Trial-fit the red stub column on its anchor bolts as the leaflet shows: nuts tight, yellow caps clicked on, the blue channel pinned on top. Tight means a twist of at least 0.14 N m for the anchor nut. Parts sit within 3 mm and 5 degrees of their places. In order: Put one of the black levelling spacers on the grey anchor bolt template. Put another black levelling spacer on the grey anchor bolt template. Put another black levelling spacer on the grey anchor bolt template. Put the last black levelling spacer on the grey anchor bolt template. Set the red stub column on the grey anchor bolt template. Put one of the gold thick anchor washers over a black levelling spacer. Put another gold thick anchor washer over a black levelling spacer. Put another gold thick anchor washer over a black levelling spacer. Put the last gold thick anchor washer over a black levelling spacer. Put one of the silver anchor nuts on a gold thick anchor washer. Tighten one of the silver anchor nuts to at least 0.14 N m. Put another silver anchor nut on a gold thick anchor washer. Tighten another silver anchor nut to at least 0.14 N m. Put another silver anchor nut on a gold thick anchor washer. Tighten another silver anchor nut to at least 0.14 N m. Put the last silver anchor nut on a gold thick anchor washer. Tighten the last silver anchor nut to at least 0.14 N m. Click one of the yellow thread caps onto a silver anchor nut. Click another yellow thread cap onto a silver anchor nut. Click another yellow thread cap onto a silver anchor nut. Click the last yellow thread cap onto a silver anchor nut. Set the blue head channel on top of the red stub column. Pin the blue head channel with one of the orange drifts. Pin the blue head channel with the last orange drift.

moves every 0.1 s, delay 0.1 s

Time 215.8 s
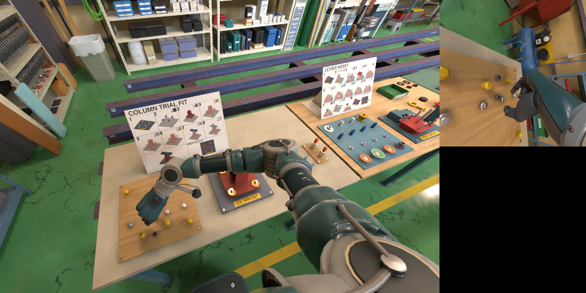C549 R436658304457589516465500406020t515522624i515571625m506543574r490540566l478539560e542595320 E480549

hold
hold
R500509498500499500500
R500517498500497500500
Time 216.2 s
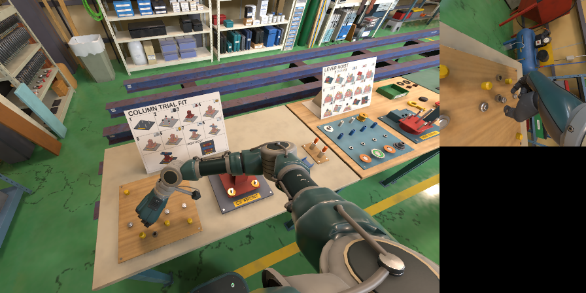C549 R435659303456588516466499406020t515522624i515571625m506543574r490540566l478539560e541596320 E480549

R500517499
R500514499
R500511499
R500508499
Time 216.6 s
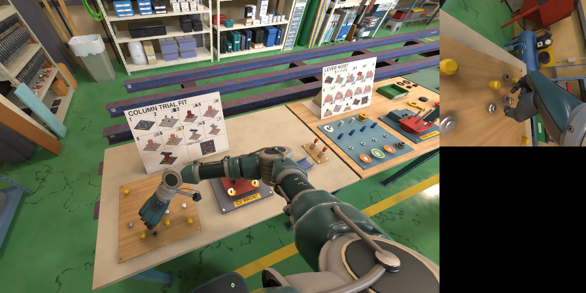C549 R436666303455588514468499405020t515522624i515571625m506543574r490540566l478539560e540600317 E480549

R499504499
hold
Rt500503500i500498500
Rt501507499i501494499m500500498r500500498l501501498
